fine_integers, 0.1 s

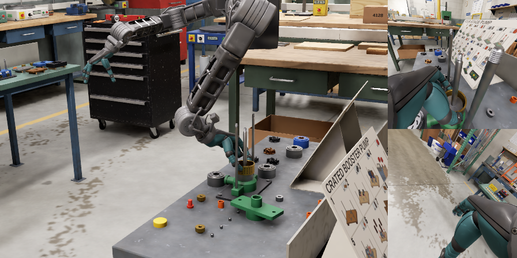R 612 -174 208, 0 0 -100, 100 0 0, 96, tips 15 -12 123, 21 106 124, 4 106 125, -13 107 122. L 86 557 88, -51 32 -80, 54 84 0, 33, tips 15 -14 124, 15 -81 125, 6 -45 63, -10 -43 56. Base. Camera 277 2028 663, -3 -95 -30, -100 4 -2
61189,-17376,20764,-22204,-22218,4,9600,1494,-1202,12307,2112,10564,12424,394,10632,12533,-1255,10667,12163,8634,55739,8820,-7005,-24085,-2334,3330,1499,-1442,12438,1493,-8078,12536,612,-4466,6299,-1028,-4261,5619,0,0,0

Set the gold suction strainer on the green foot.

61199,-17368,20763,-22204,-22216,1,9600,1492,-1200,12307,2112,10562,12425,393,10631,12533,-1256,10666,12164,8694,55741,7395,-7027,-24101,-2359,1799,1651,-3205,12182,1625,-6307,12232,611,-4468,6290,-1024,-4186,5686,-10,-16,0
